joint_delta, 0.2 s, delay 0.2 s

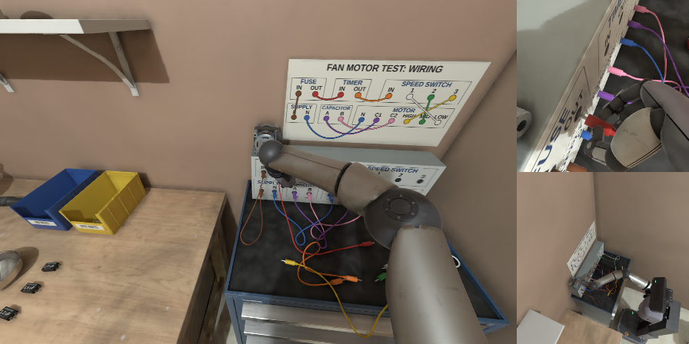R joints 110 9 63 63 90 74 -13, 664 -12 1093, 59 35 -73, -7 -87 -48, 2, tips 14 29 90, 15 48 92, 6 38 53, -8 36 47. Torso joints 844. Base. Head 6 38. Camera 137 7 1529, 78 8 -61, 10 -100 0

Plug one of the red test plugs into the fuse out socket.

R500500498498498499500498t502509496i502490494m500500500r500500500 B500500500 E500500
